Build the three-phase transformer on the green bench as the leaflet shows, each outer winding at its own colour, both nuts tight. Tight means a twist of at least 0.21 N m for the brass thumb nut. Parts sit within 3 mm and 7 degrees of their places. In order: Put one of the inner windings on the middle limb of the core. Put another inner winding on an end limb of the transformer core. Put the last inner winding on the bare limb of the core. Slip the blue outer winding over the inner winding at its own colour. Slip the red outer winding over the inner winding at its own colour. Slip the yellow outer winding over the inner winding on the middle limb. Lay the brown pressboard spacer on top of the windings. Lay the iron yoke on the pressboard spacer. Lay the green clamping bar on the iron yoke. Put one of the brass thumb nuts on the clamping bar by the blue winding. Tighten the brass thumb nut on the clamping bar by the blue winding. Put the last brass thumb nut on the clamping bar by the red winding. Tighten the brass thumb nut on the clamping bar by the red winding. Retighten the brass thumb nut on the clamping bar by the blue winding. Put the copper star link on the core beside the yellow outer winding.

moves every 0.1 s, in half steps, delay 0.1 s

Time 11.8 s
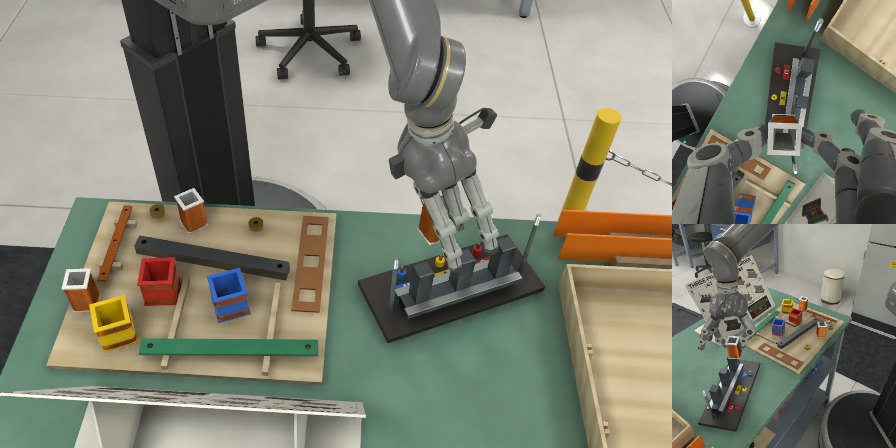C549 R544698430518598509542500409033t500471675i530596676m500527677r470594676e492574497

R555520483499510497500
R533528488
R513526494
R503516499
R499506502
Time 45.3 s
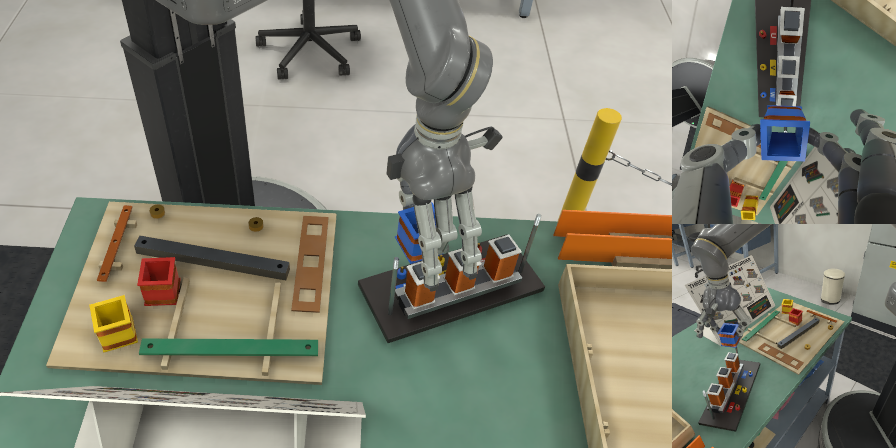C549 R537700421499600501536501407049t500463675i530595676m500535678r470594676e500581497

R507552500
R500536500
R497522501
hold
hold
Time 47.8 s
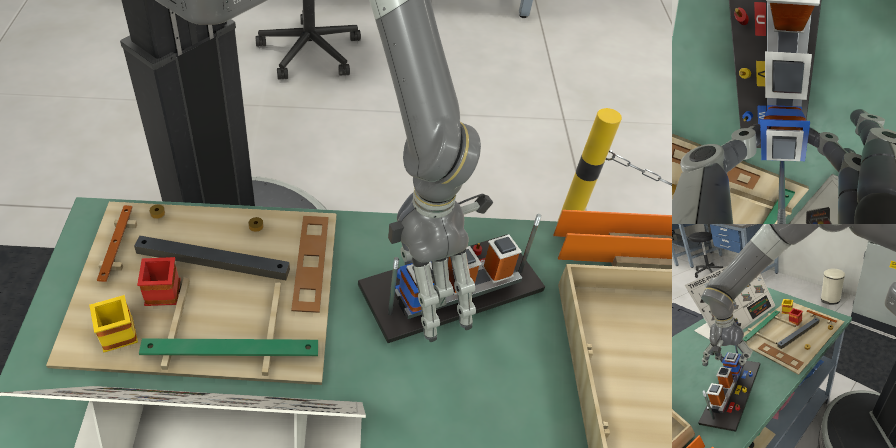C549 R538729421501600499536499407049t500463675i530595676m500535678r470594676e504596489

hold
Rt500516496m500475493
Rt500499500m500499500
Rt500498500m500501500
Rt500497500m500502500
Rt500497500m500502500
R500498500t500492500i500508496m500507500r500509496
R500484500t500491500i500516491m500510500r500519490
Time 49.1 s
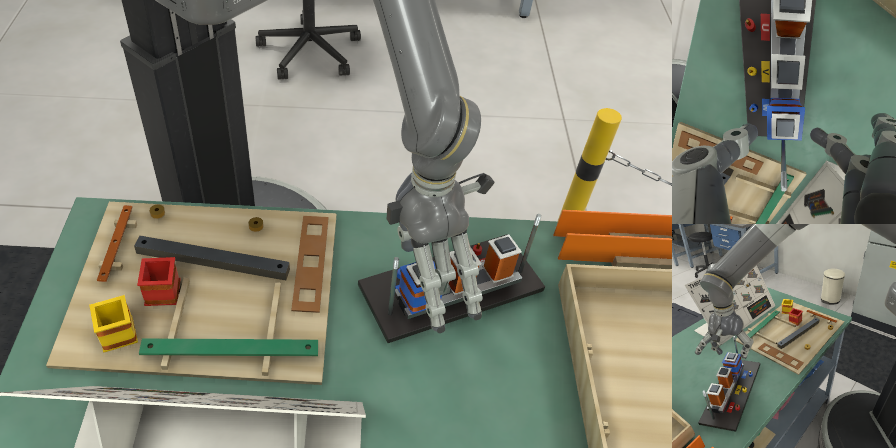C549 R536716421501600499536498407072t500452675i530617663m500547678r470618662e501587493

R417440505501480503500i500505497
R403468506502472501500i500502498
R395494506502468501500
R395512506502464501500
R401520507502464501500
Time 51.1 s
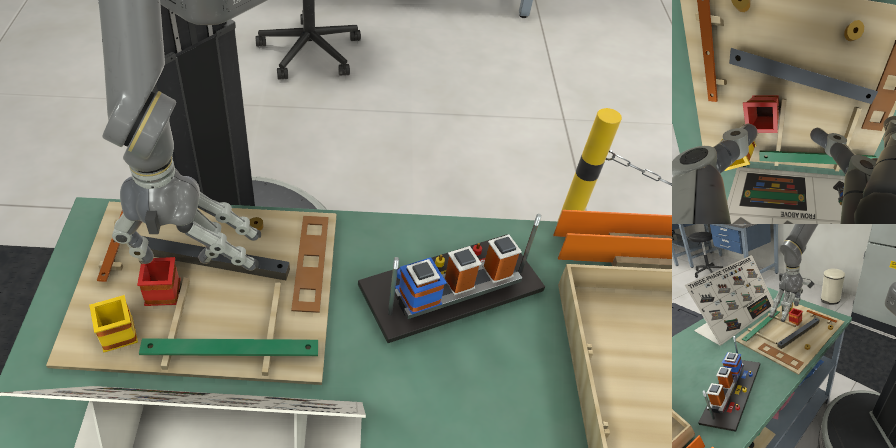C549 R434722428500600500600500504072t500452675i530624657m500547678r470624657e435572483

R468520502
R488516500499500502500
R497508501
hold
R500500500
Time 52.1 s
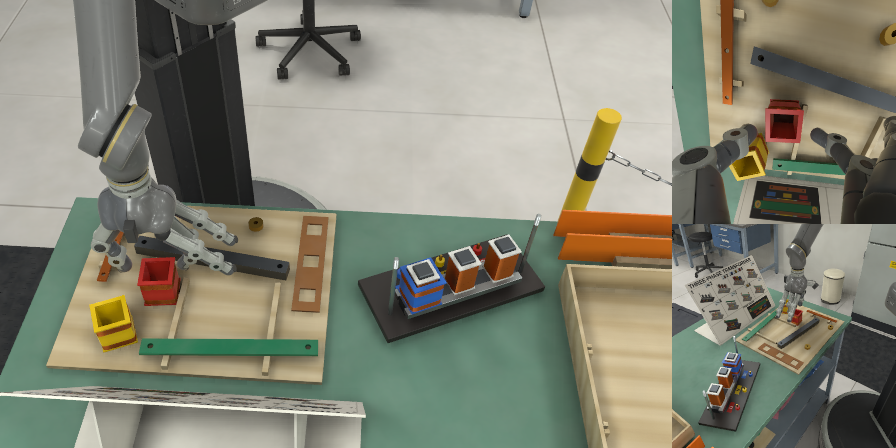C549 R429728428500600500600500505072t500452675i530624657m500547678r470624657e433575481

R500534500
R500538500t500504501m500496500
R502530501t500512501m500488500
R500518500m500488500
R500508500t500512500m500488500
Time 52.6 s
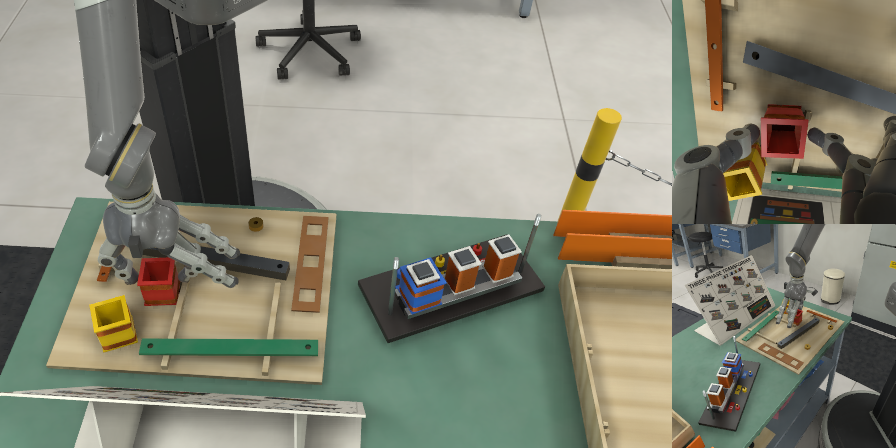C549 R429736428500600500600500505055t500460676i530624657m500538678r470624657e433581477

Rt500507498i500498502m500490498r500498502
Rt500517495i500496503m500474492r500493506
Rt500528490i500493505m500458483
Rt500530490i500492506m500456482r500492506
Rt500531489i500492506m500454480r500492506
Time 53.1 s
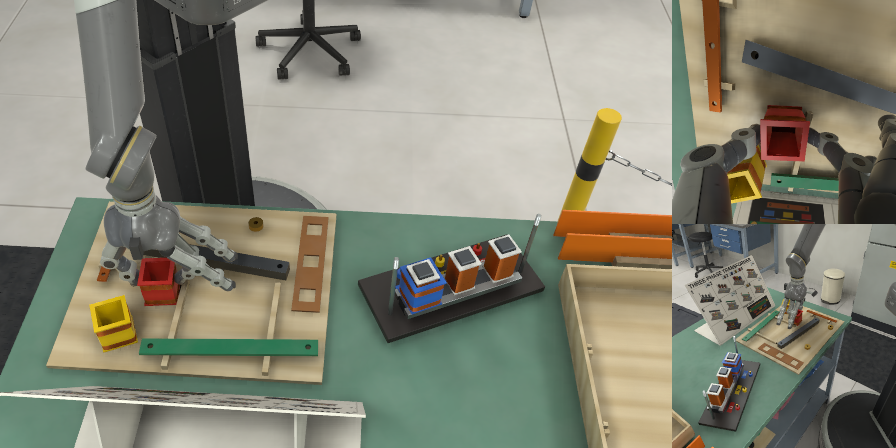C549 R429736428500600500600500505049t500463675i530618662m500535678r470617663e432581477

Ri500493505m500454481r500492506
Ri500492505r500492505
R500496500i500492505r500492505
R500484500r500492505
R502468501i500495504r500492505
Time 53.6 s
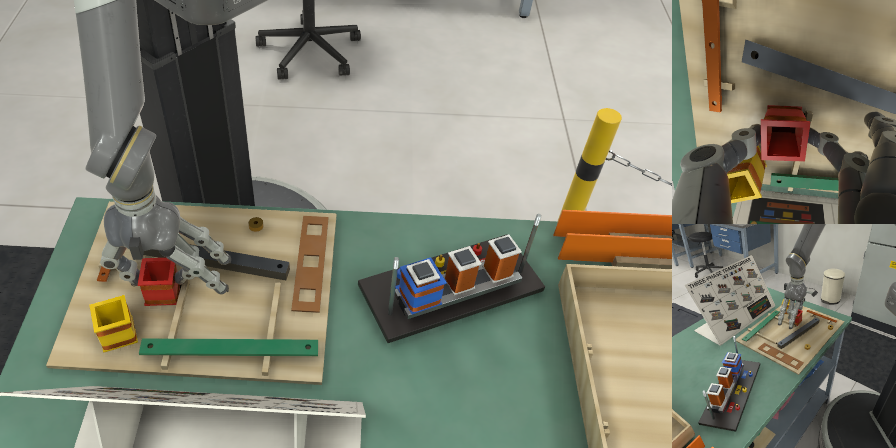C549 R429735428500600500600500505049t500463675i530607669m500535678r470605671e432580477

R507442500i500495503r500493504
R517422503i500494504r500496502
R538412503500504500500i500492504r500498501
R562416503500508500500
R583432502503514499500i500494503r500498501
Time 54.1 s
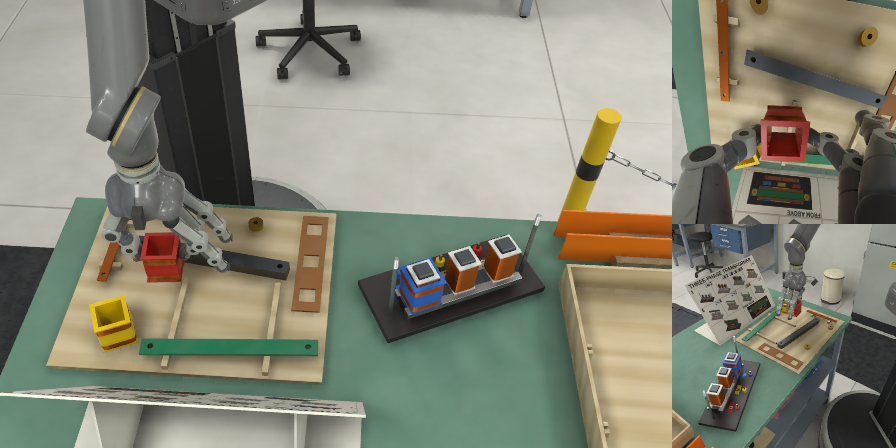C549 R437716428500600499600500501049t500463675i530598675m500535678r470599675e438567488

R597452503503520499500
R606470504500526500500
R610480505500528500500
R610486505500528500500
R610490505500528500500
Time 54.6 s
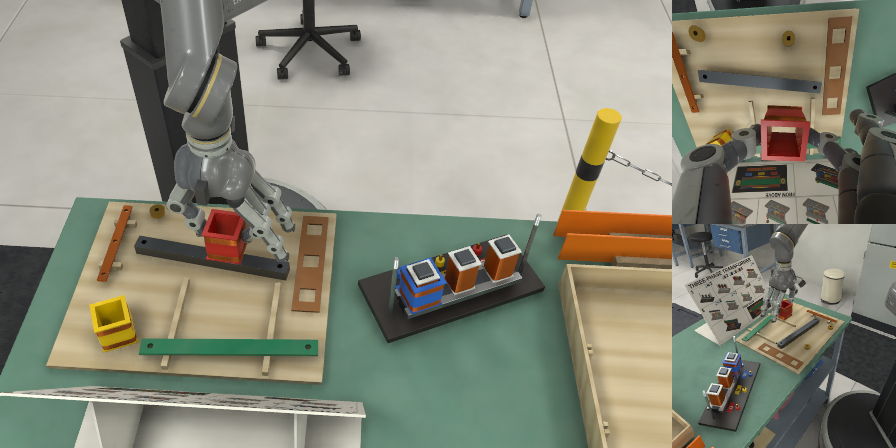C549 R463708429500600500598500480049t500463675i530594676m500535678r470597676e452563492

R610490505501530498500e572506509
R608490504501532498500e571508511
R609490506500532500500e565510512
R609490506500532500500
R610490505500532500500
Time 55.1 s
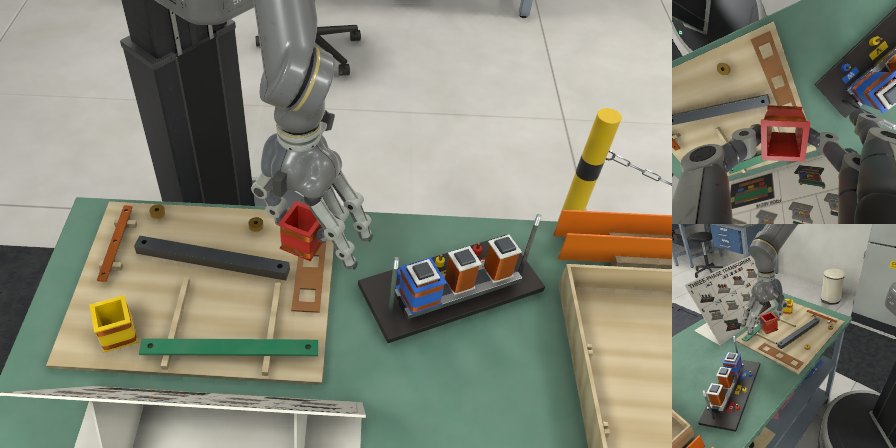C549 R496706431500600500586500449049t500463675i530594676m500535678r470597676e475565496

R608490504500534500500
R610490505498534499500
R610490505498532499500
R609490506500530500500
R608490504498530499500
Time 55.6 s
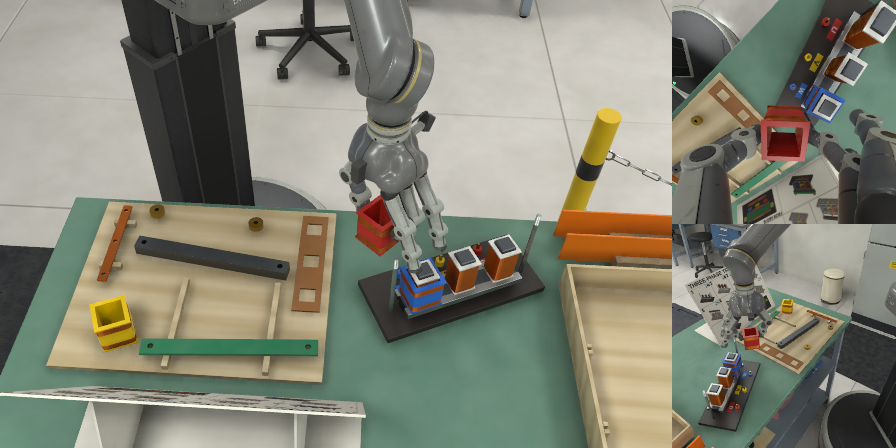C549 R524704432500600500567500426049t500463675i530594676m500535678r470597676e489570499

R608490504498530499500
R607490505499528497500
R610492505499526497500
R608496504500522500500
R601502504500518500500
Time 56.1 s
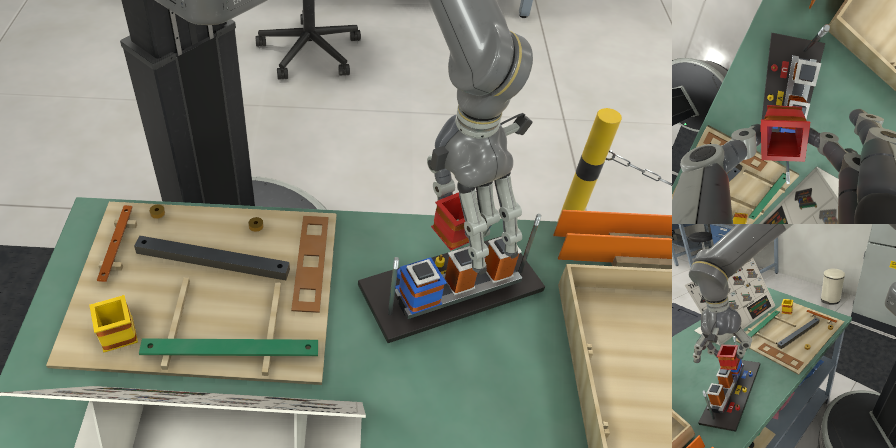C549 R554702433500600500545500411049t500463675i530594676m500535678r470597676e504580502

R591508505498516499500
R566518503
R543526503
R519526500
R506518499
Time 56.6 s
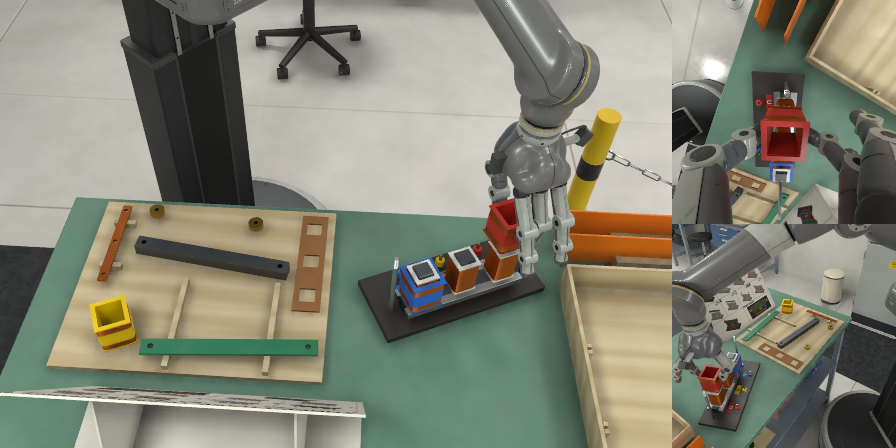C549 R573707434499600500536500407049t500463675i530594676m500535678r470597676e516595503

R498506499
R498498499
hold
hold
R497502501498502499500
R497506501
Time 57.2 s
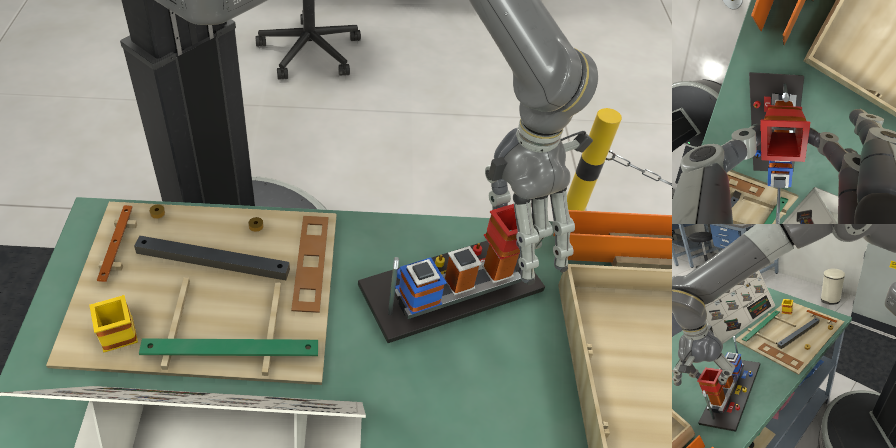C549 R573709434500600500537500407049t500463675i530594676m500535678r470597676e516596502

R497508501
R497508501
R497510501
R500510500
R500516500
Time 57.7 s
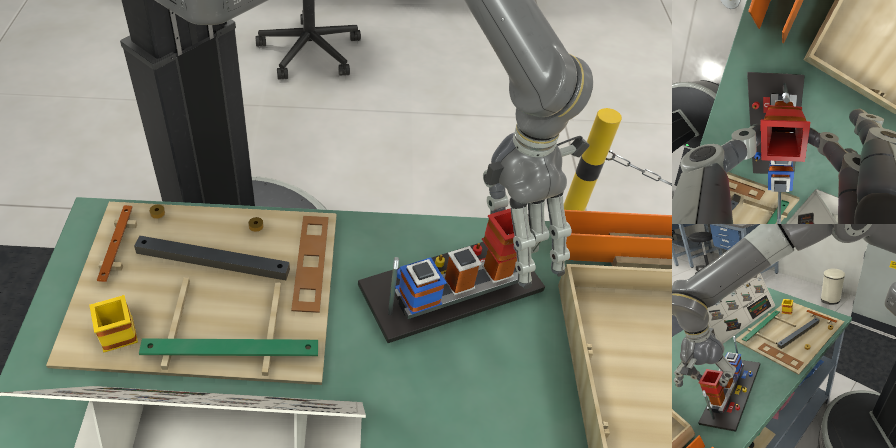C549 R573713434500600499536499407049t500463675i530594676m500535678r470597676e517597502

R500526500
R500538500
R500546500
R499546502
R500540500
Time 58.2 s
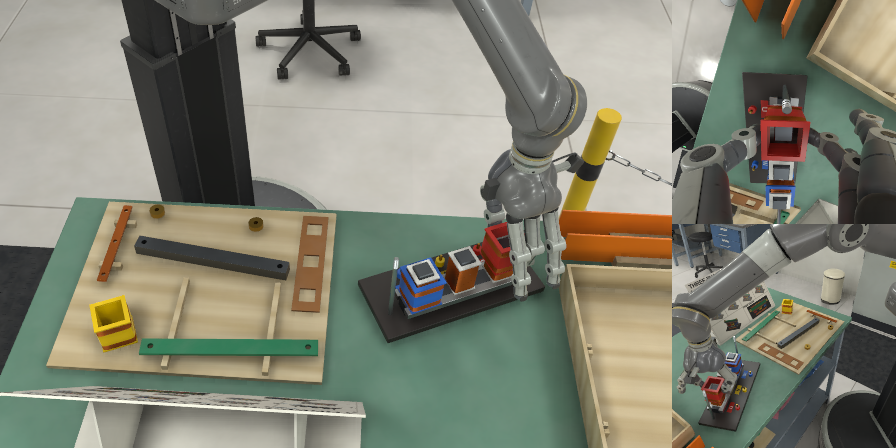C549 R573723434500600499536499407049t500463675i530594676m500535678r470597676e518604500

R500526500
R500514500
R499504502
hold
R500500500
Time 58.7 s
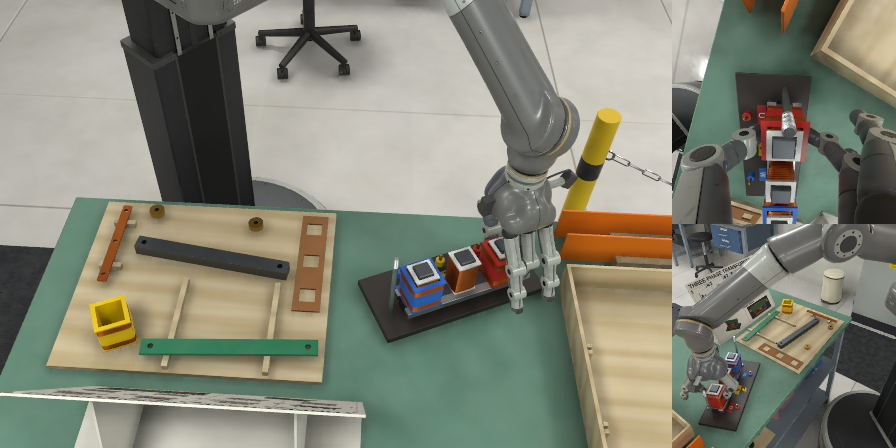C549 R573729434500600499536499407049t500463675i530594676m500535678r470597676e519607499

hold
R500502500t500523493m500464487
R500500500t500508498m500487497
Rt500499500m500501500
Rt500498500m500502500
Rt500497500m500503500
Rt500496500m500503500
R500498500t500490500i500515492m500509500r500513492
R500484500i500520489r500517490
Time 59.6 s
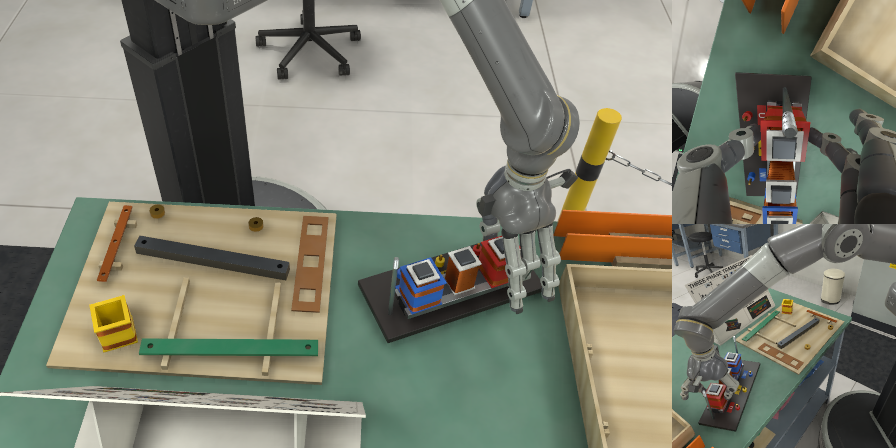C549 R573728434500600499536499407061t500457675i530597675m500541678r470599674e519607499

R497466501i500522486m500506500r500516490
R493438500i500515489r500515489
R485416498500502500500i500511491r500511491
R468406494500504500500i500507494r500509493
R450410490502506501500
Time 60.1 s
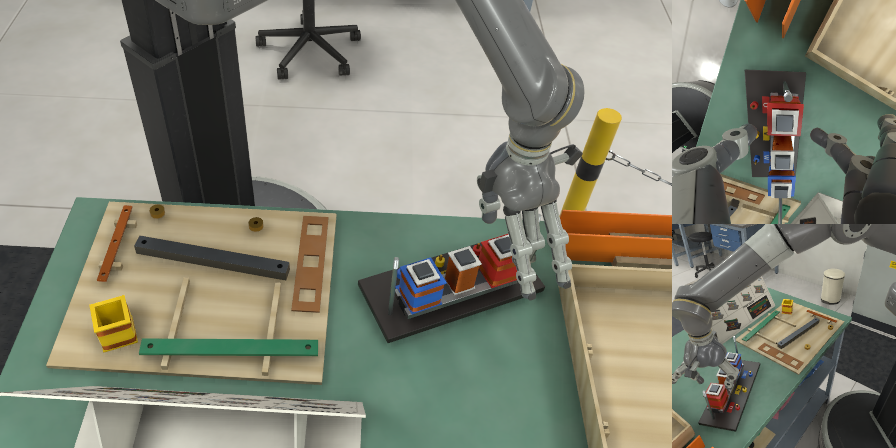C549 R571713434501600498535498406073t500451675i530621659m500547678r470621660e516598501

R427430485502514501500i500502498r500502498
R409454484502522501500t500500501
R399478485502526501500i500501500
R396496482502526501500
R394508481502528501500
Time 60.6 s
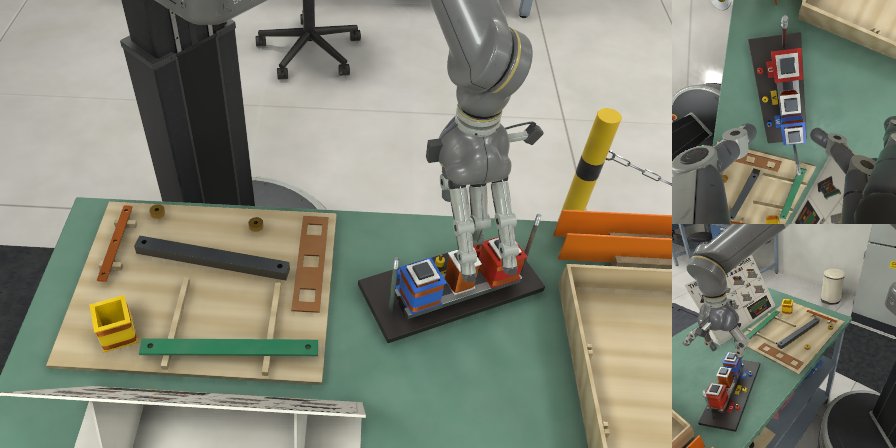C549 R545700429501600499515499401073t500451676i530626656m500547678r470624657e503578503

R394512481502532501500
R393514483502534501500e475484491
R393514483500534500500
R396514482500534500500
R396514482502534501500
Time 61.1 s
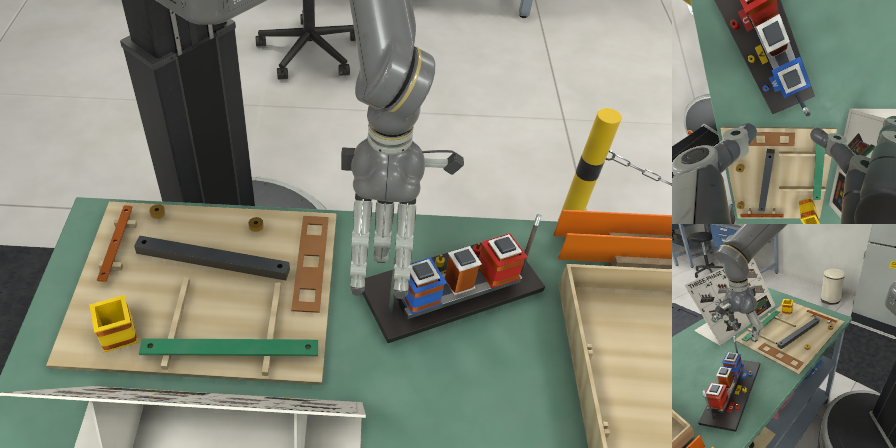C549 R518703425501600499487499401073t500451676i530625657m500547678r470624657e496574501

R396514482502536501500
R398514482500536500500
R398514482500536500500
R396514482500536500500
R396514482500536500500
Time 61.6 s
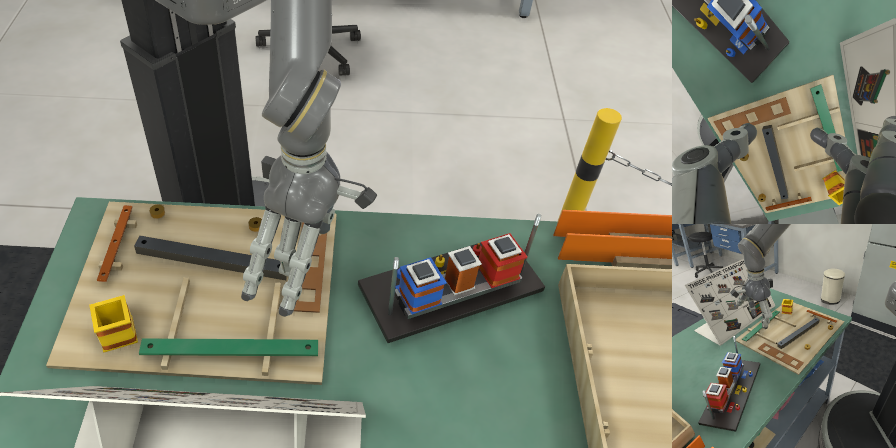C549 R487708419501600500451500413073t500451676i530625657m500547678r470624657e486573493

R395514484502536501500
R396514482501536503500
R396514482499536502500
R396514482500534500500
R393514483500532500500
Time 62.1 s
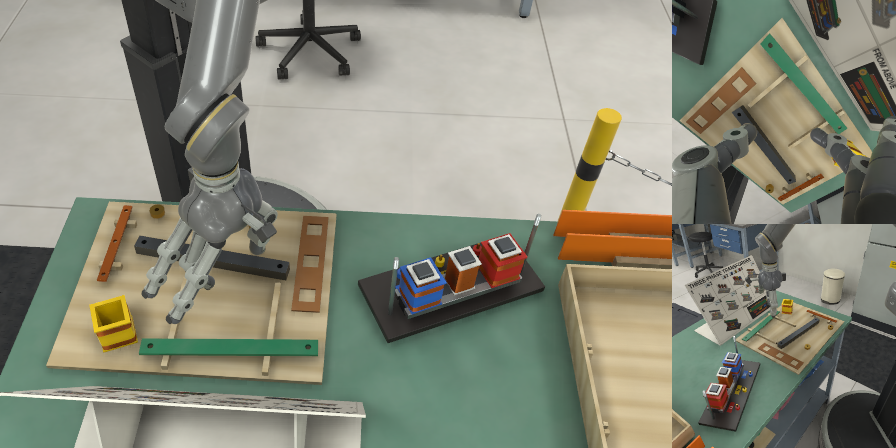C549 R461711415500600500426500433073t500451676i530625657m500547678r470624657e479575487

R396514482500530500500
R396514482499528502500
R396518482499528502500
R397522484500526500500
R406526484500520500500
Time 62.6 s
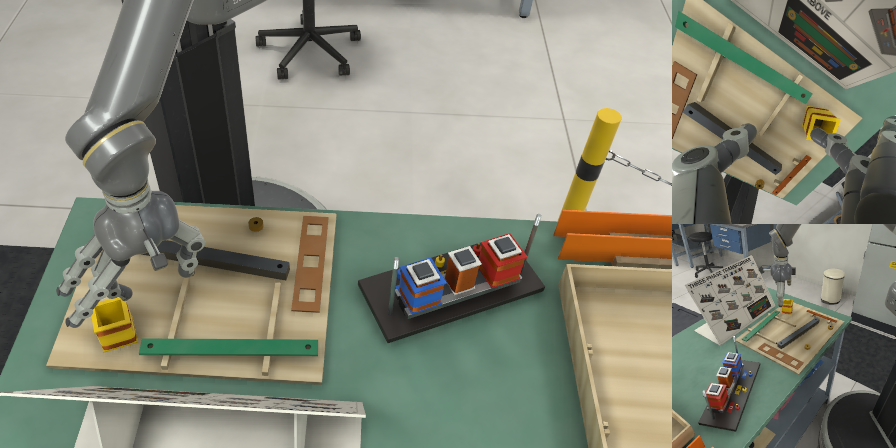C549 R431716410500600501410500456073t500451676i530625657m500547678r470624657e467582478

R417530486497516501500
R440534491
R459534494499502502500
R482528496
R494520499
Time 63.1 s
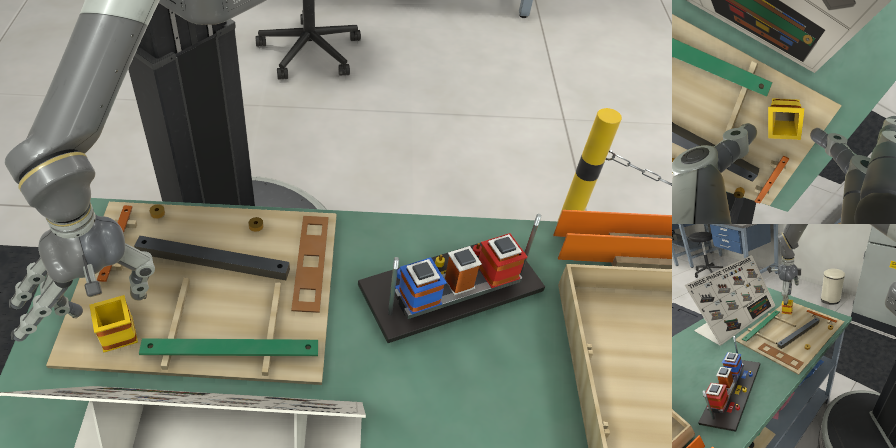C549 R413725407500600501406500465073t500451676i530625657m500547678r470624657e455592470

R500510500
hold
hold
hold
R502512501
R502524501
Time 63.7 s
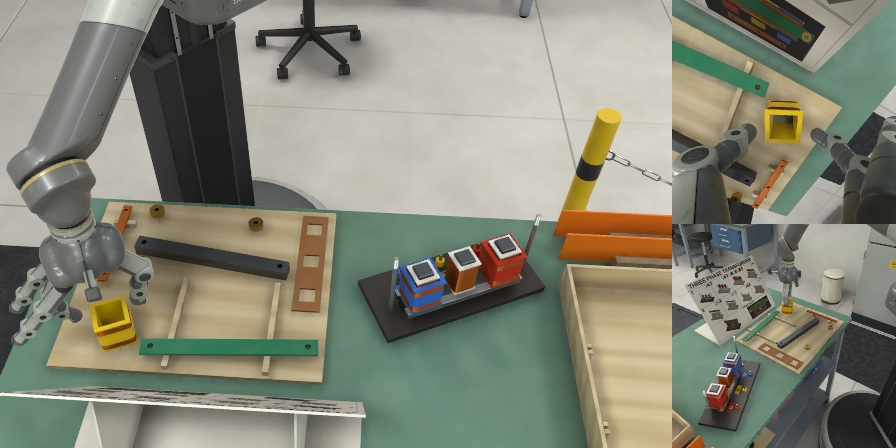C549 R413727407500600500406500465073t500451676i530625657m500547678r470624657e455593469

R500534500
R500538500t500504500m500496501
R499530502t500512500m500488501
R499518502t500512500m500488500
R500508500t500512500m500488500
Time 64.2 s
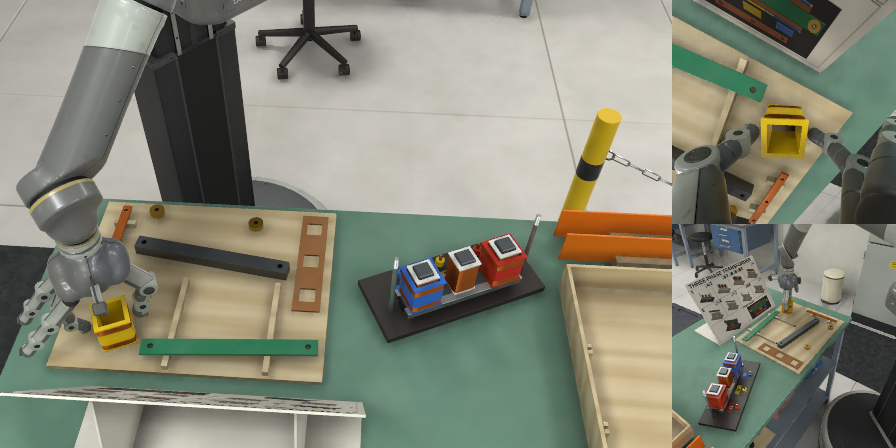C549 R414735407500600500406500465060t500457676i530625657m500540679r470624657e454598467

Rt500505499m500493499r500499501
Rt500514496i500497503m500477493r500495504
Rt500525492i500493506m500461485r500493506
Rt500530490i500491508m500455481r500492506
Rt500531489i500492506m500454480r500492506
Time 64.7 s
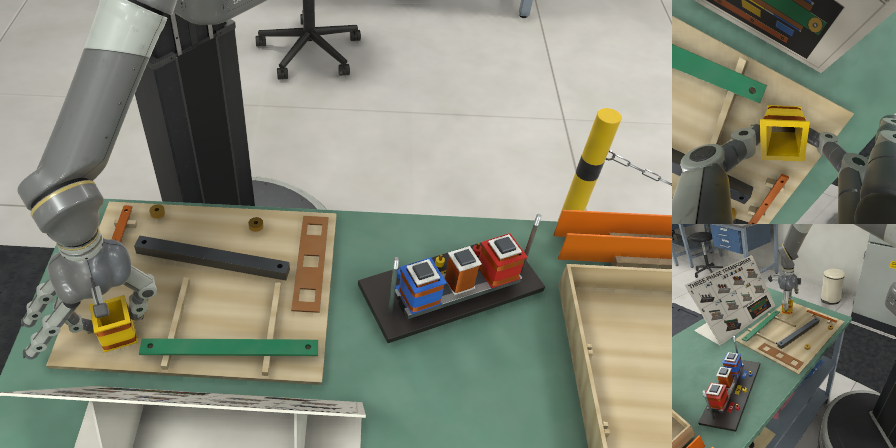C549 R414736407500600500406500465049t500462676i530620661m500535678r470619661e454599467

Ri500492506m500454481r500492506
Rt500530490i500494505m500455481r500492505
R500496500i500498502r500492505
R500486500r500492505
R503470499t500529490i500499500r500492505
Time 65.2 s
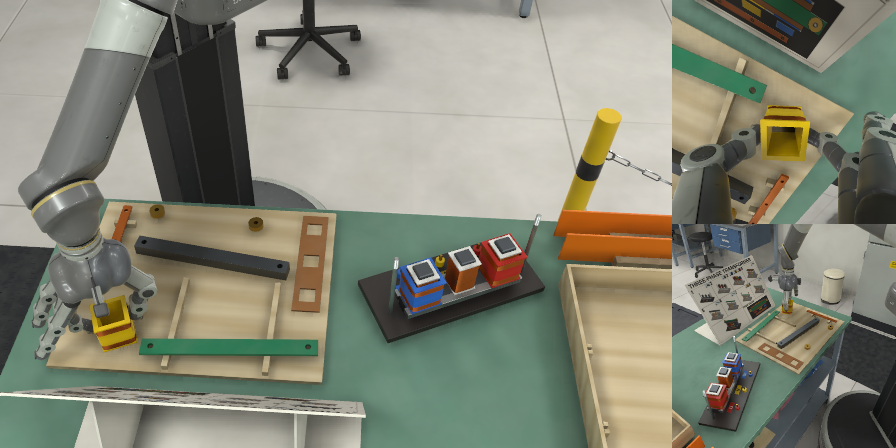C549 R414736407500600500406500465049t500463675i530609669m500535678r470607669e454599467

R518448502r500492504
R539430505500498500500r500492504
R566432511500488500500
R586440513500478500500
R599452514500472500500
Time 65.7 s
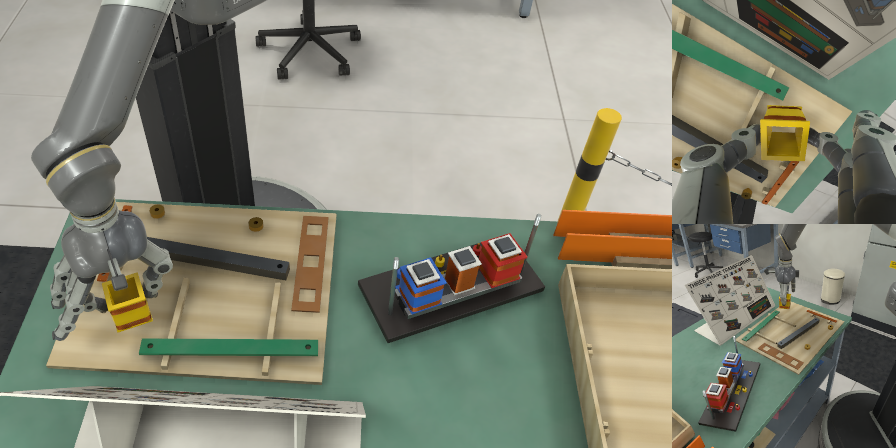C549 R424721409500600499409499459049t500463675i530602674m500535678r470596675e460588473

R604460515502470501500
R605466516503468499500
R605468513503466499500
R602470514500464500500
R601470515500462500500
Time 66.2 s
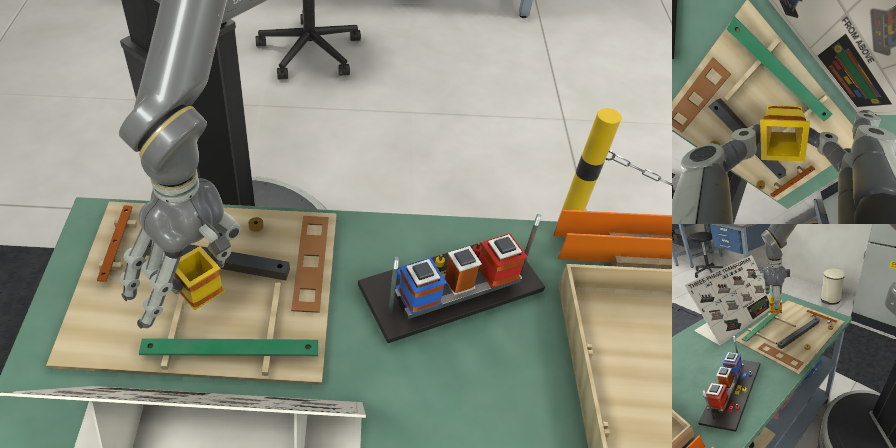C549 R456711413500600499428499431049t500463675i530602674m500535678r470596676e475576485

R598470516501462498500
R595472514503464499500
R591472512502464501500
R591472512500464500500
R593472513501464498500
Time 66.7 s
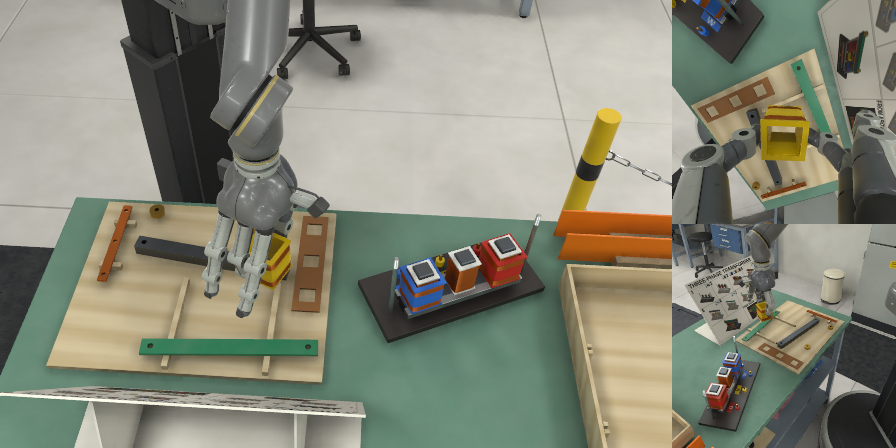C549 R482703417499600500457499410049t500463675i530602674m500535678r470596676e483571493

R591472512501464498500e529496522
R593472513500462500500
R595472514500462500500
R595472514500464500500
R596472512500464500500
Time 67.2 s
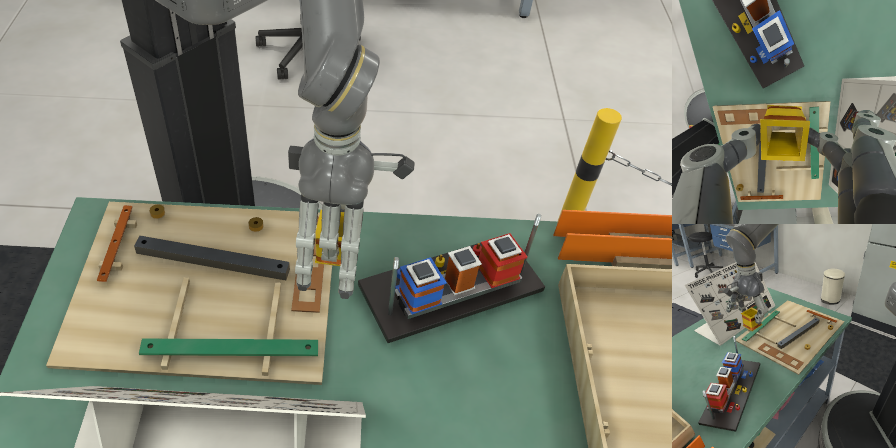C549 R508696420499600500491499400049t500463675i530602674m500535678r470596676e490570499

R601470515501464498500
R604468515501464498500
R604474515500468500500
R605482516500470500500
R605500516500472500500
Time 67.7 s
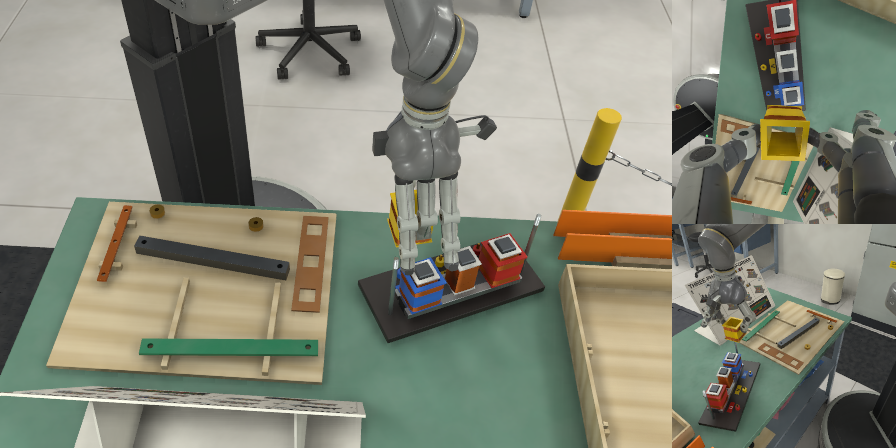C549 R534690424500600500521500402049t500463675i530602674m500535678r470596676e496572502

R600518513500476500500
R578546511501484498500
R552566507499494497500
R526566504
R509554501
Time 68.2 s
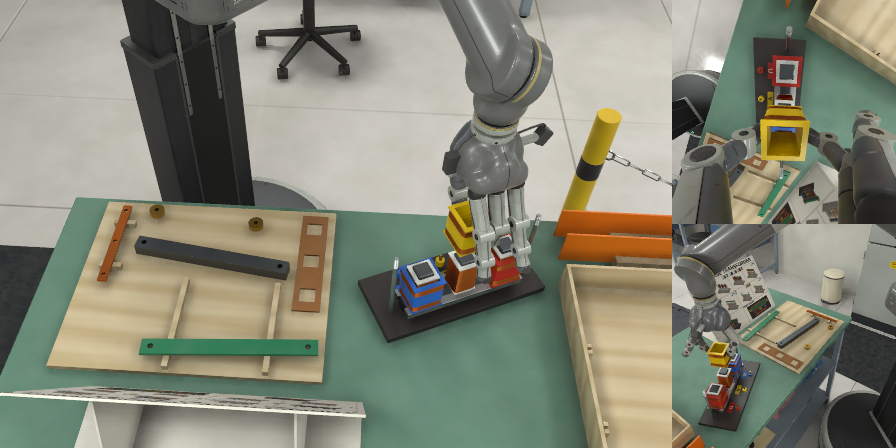C549 R555701427499600501536501407049t500463675i530602674m500535678r470596676e506585500

R500536500
R497522501
hold
R500500500
hold
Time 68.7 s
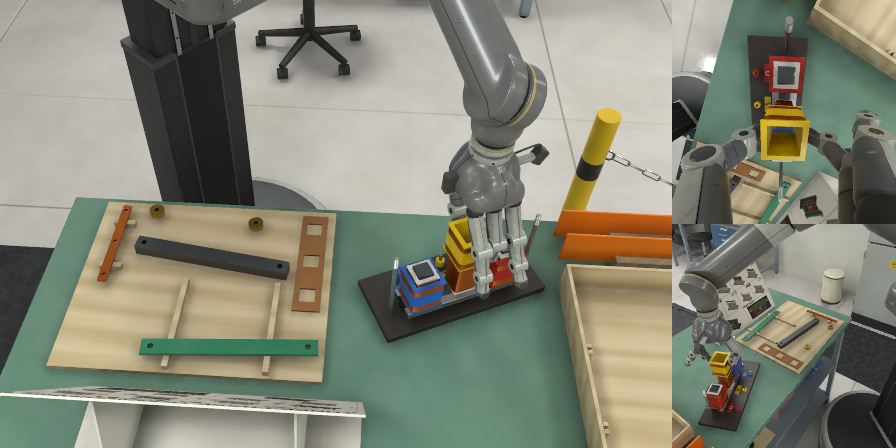C549 R556709427500600500536500407049t500463675i530602674m500535678r470596676e509590498

hold
hold
hold
R497502501498500499500
R496506502
R498508503
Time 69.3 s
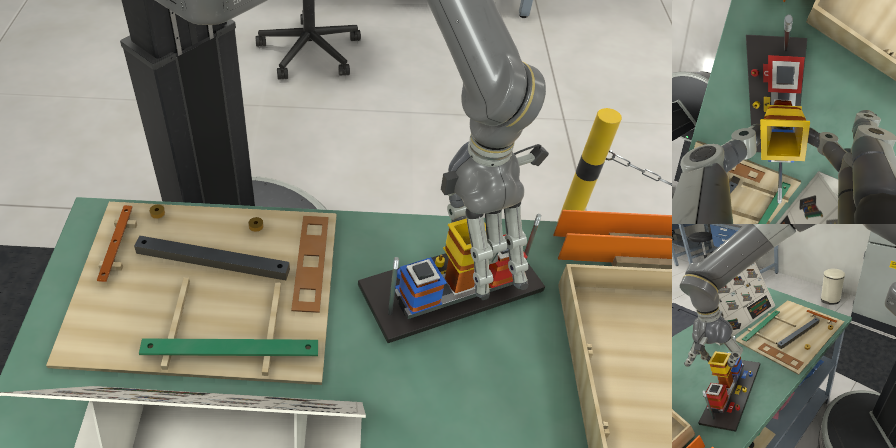C549 R556710427500600499536499407049t500463675i530602674m500535678r470596676e508589498

R499508502
R499510502
R500510500
R500516500
R500524500
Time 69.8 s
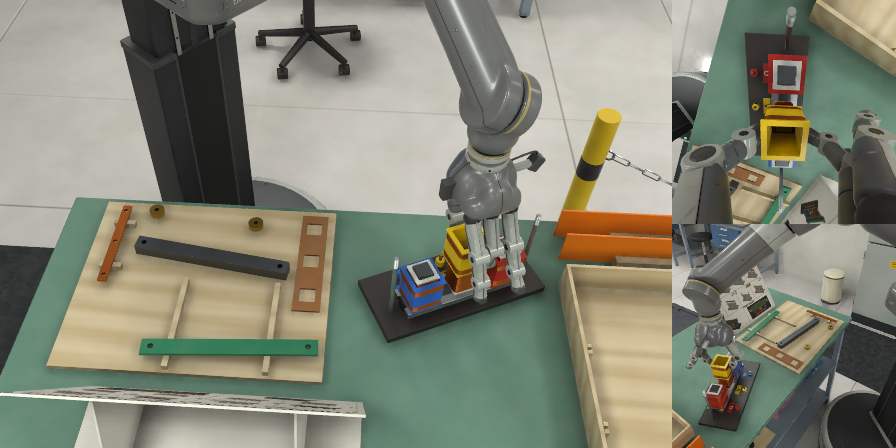C549 R556714427501600499535499407049t500463675i530602674m500535678r470596676e509592497

R498538499
R498546499
R500546500
R500540500
R499526502
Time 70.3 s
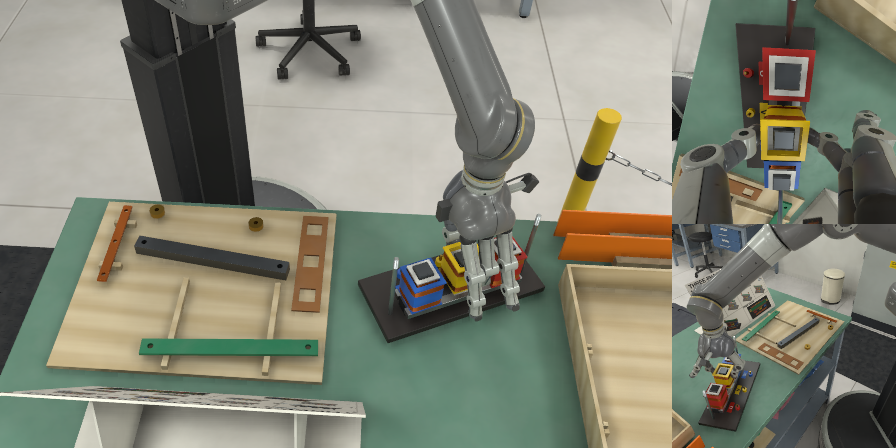C549 R556725427500600500536499407049t500463675i530602674m500535678r470596676e511598495

R497514501
R498504499
hold
hold
R500500500t500523494i500506497m500463488r500499500
Rt500517498i500510494m500467491r500504498
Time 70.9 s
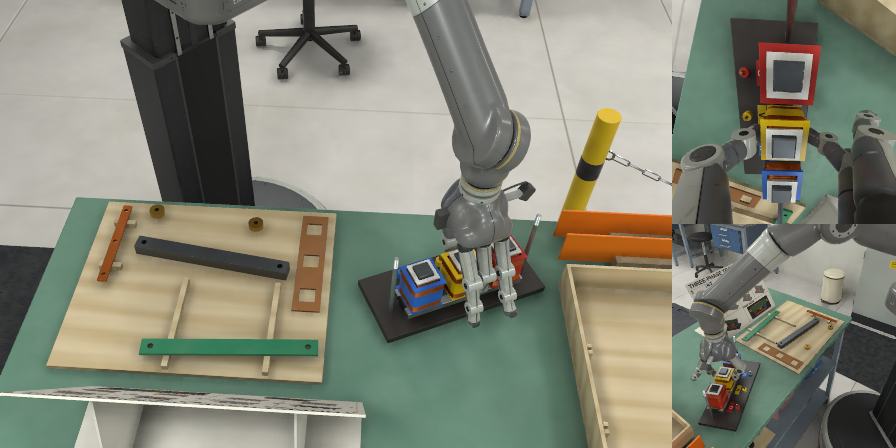C549 R555728427501600499536499407049t500463675i530602674m500535678r470596676e511600494

Rt500493506i500506496m500498504r500514493
Rt500463506i500511492m500534506r500517491
Rt500448499i500509493m500547501r500520487
Rt500454495i500509493m500549495r500515489
R499500502t500475494i500510492r500512490
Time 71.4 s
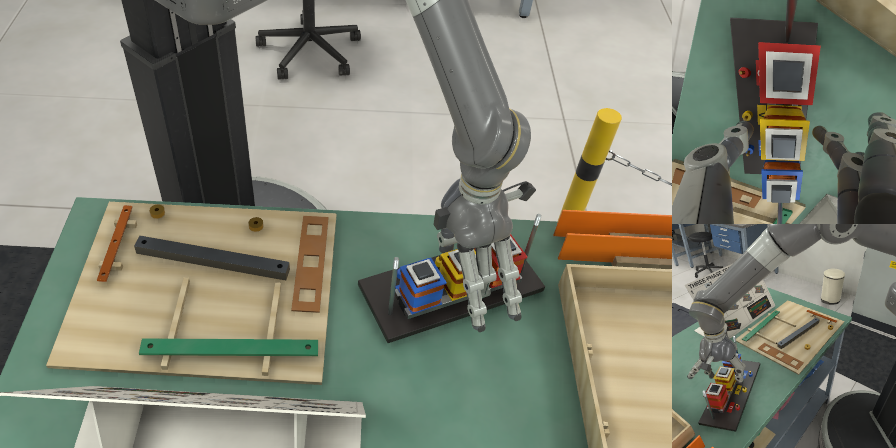C549 R555729427501600499536499407104t500434683i530615665m500562685r470612667e511600494

Rt500489496m500514496r500507494
Rt500494498
R500498500t500495498i500502498
R500486500t500498499
R494472501t500504500m500495500
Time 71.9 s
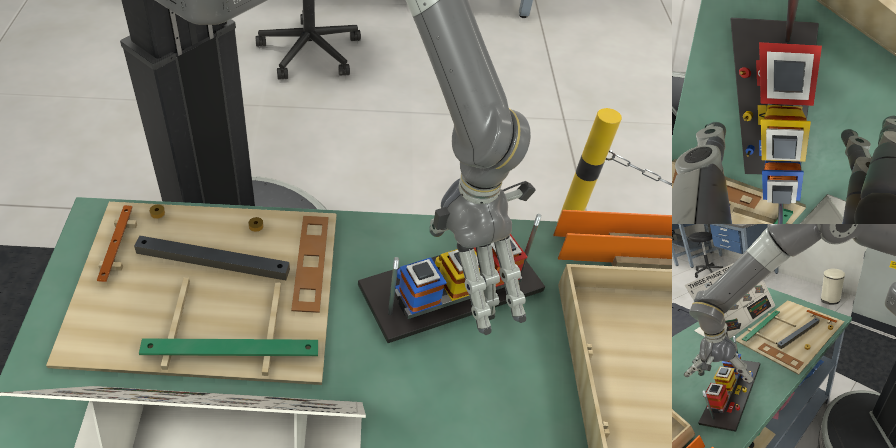C549 R555728427501600499536499407152t500407676i530624658m500591678r470625657e511600494

R473458509500496500500t500512500m500488500
R450454516500490500500t500512500m500488500
R438460520500478500500t500510499m500489499
R436470524500468500500t500508499m500489499
R440476521502464501500t500507500m500488500
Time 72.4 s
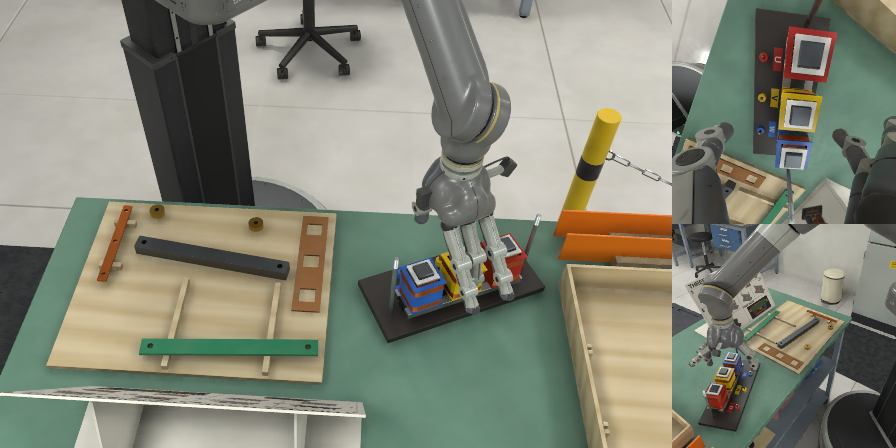C549 R546719430501600499544498410134t500420676i530625657m500577678r470625657e505587497

R443480519502464501500t500506500m500487500
R447484517501464503500t500507500m500487501
R450486516501464503500t500507499m500488500
R452486517502464501500t500508499m500488500
R452486517502464501500t500509500m500488500
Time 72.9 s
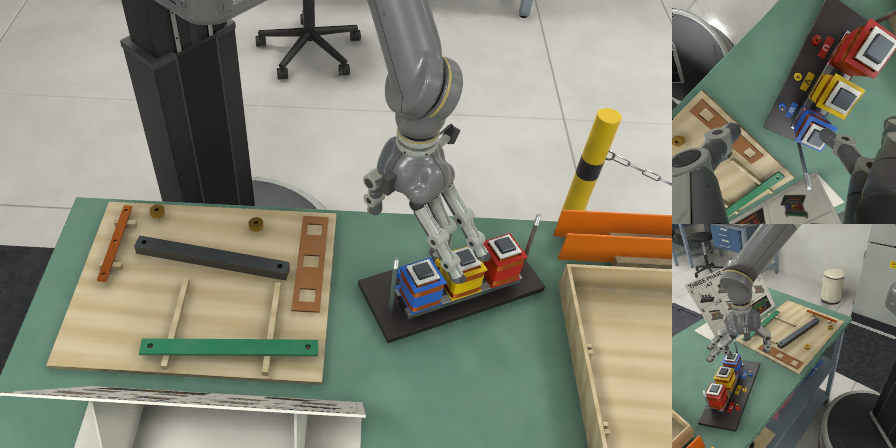C549 R529713436501600499575499434102t500431676i530625657m500556678r470625657e492573497

R450488516502464501500t500509500m500488494
R452488517500464500500t500510500m500488488
R450486516500464500500t500510500m500494493
R450486516502464501500t500510500m500496493
R449486518502464501500t500510499m500498495
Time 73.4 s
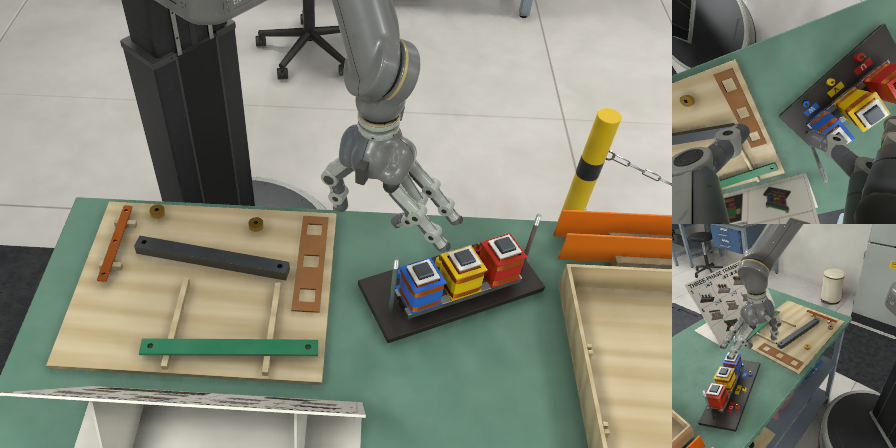C549 R517710440501600499592498461074t500442676i530625657m500539669r470625657e482567498

R446486518500464500500t500512492m500498495
R440486521500464500500t500512488
R435484521502466501500t500510492m500496498
R441486520502476501500t500508502i500495504m500487496r500495504
R449488518502488501500t500499500i500501500m500501500r500500501
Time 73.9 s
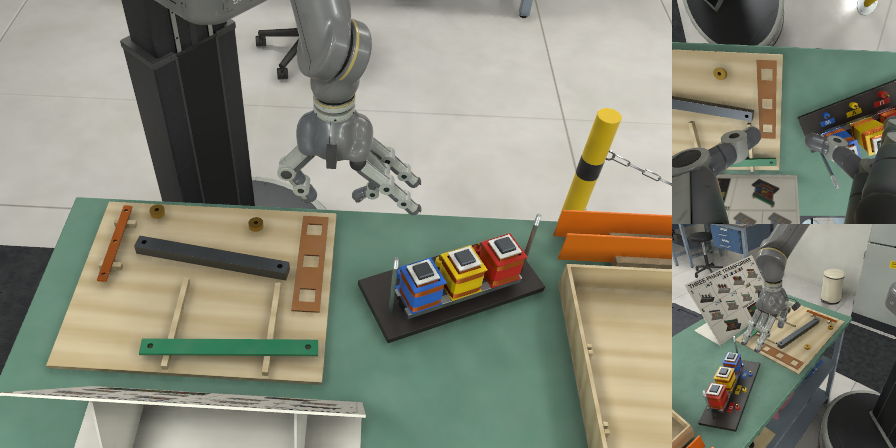C549 R501706446501600500600499495054t500459667i530625657m500536663r470625657e470559500

R465494511t500501496i500501499m500502501
R482500506500498500500t500499493m500507502
R493502503
Rr500501499
R500500500
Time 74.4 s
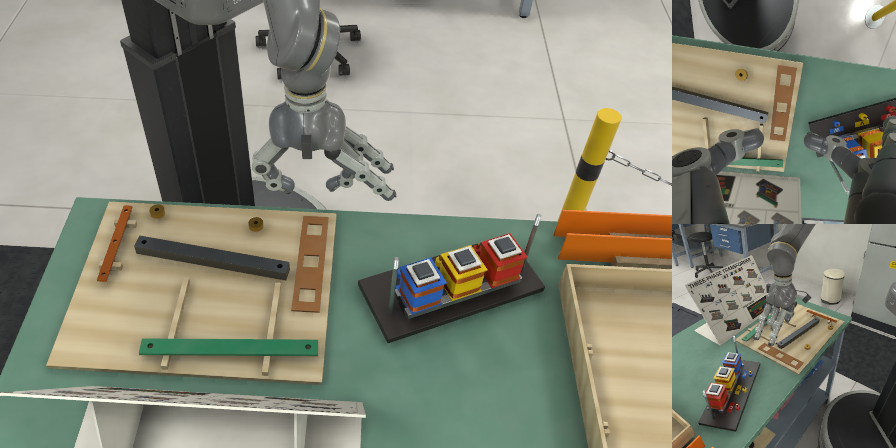C549 R493704449502600500600498502051t500462662i530624657m500536663r470624657e465556502

hold
hold
hold
R500502500
R500512500e508512503
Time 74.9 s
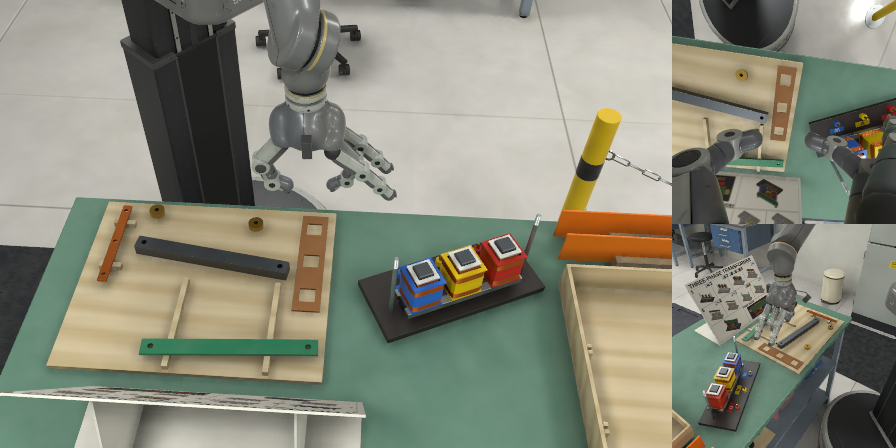C549 R493704449501600500600499502052t500461662i530624657m500536663r470625657e465557502

R500524500e507524504
R500536500e502536501
R500544500e501542498
R500550500e501546494
R500546500e500544496
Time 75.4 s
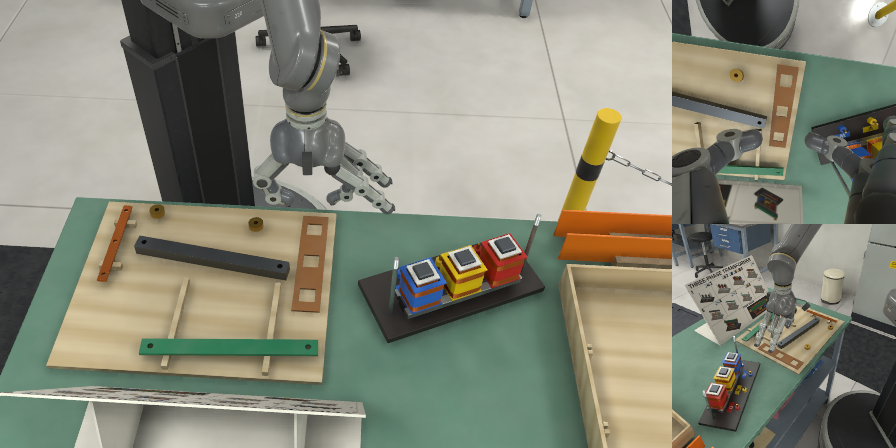C549 R493715449501600500600499502052t500461662i530624657m500536663r470625657e466567502

R500540500e500540500
R499538502e499540502
R499540502e500540500
R500542500e501540498
R500538500e500538500
